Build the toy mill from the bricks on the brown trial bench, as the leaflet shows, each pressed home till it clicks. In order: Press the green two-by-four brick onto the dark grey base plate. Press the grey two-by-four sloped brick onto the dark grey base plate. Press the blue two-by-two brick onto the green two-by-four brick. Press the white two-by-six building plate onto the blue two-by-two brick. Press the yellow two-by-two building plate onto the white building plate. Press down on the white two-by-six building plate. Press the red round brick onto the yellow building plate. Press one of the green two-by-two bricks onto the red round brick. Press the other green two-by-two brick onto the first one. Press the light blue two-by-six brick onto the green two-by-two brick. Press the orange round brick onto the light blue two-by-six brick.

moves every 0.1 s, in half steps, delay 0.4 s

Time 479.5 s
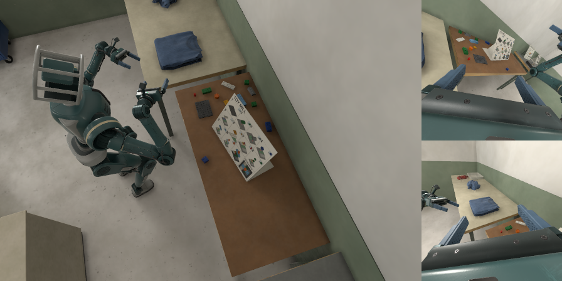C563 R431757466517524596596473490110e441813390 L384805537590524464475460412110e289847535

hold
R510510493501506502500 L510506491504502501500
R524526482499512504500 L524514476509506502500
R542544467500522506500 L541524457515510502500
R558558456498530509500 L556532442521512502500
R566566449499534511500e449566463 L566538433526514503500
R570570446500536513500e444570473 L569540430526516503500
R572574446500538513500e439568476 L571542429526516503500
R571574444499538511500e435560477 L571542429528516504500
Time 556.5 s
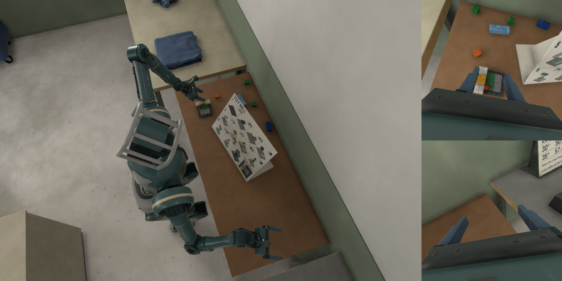C563 R579826283587548493492500400110e477851286 L486837501564575518525502403054e414731484

B500521500
L500500500 B500526499
B501530499
B501533500
B501536500
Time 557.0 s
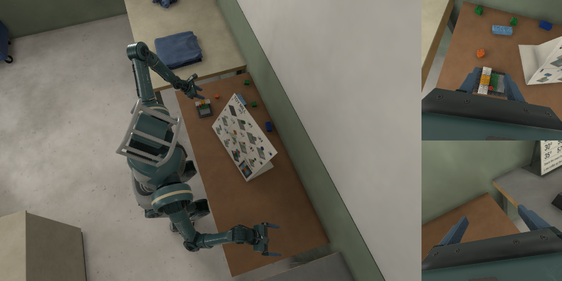C563 R578826288587548493492500400110e476851289 L484837505564575518525502403054e413731488

B500537500
B500538499
B500538499
B501537499
B501536500
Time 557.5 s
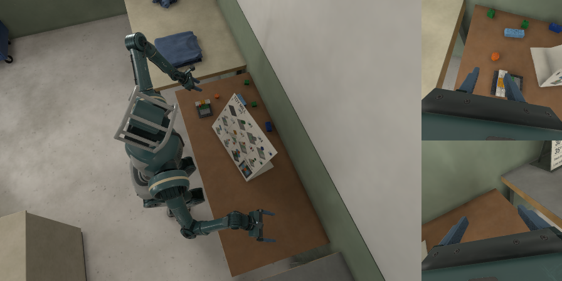C563 R573826304587548493492500400110e472851304 L480837521564575518525502403054e409731503

B500533500
B500530500
B500525500
B500521500
B500516499
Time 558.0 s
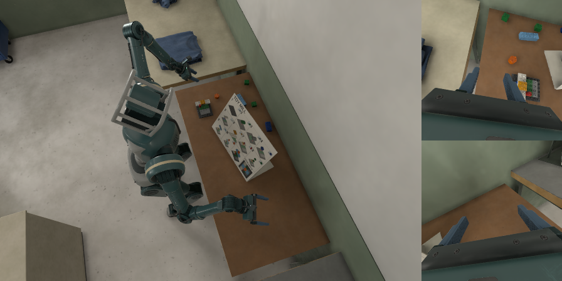C563 R567826322587548493492500400110e466851323 L475837540564575518525502403054e404731521

B500511499
B501506500
hold
hold
hold
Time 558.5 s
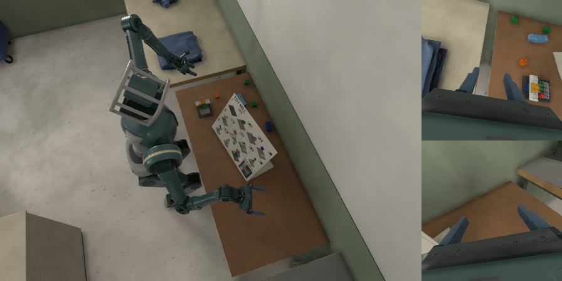C563 R564826333587548493492500400110e462851335 L471837551564575517525502403054e400731533

hold
hold
hold
L502500499
L507502496498504499500
L516502491495508497500
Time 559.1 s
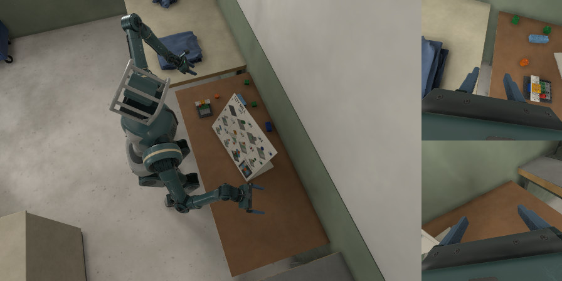C563 R564826333587548493492500400110e462851336 L471837551564575518525502403054e400731535

L521504487494512495500
L529504485492514494500
L535504483491516492500
L539504482491520492500
L545504483493522492500
L549502483495522491500
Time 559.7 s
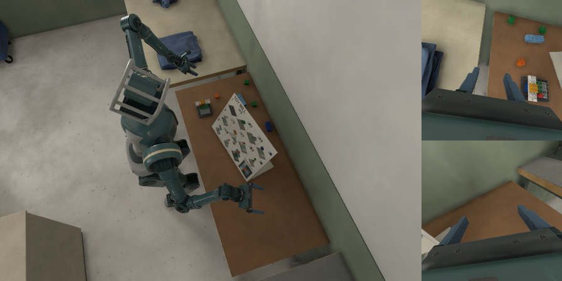C563 R564826334587548493492500400110e462851336 L474838550566574512520499402054e397734537

L552502487497522490500e483580534
L553502490500522492500e483596534
L555502496502520491500e486604531
L558500499504516493500e497604526
L561500503504514493500e506608521
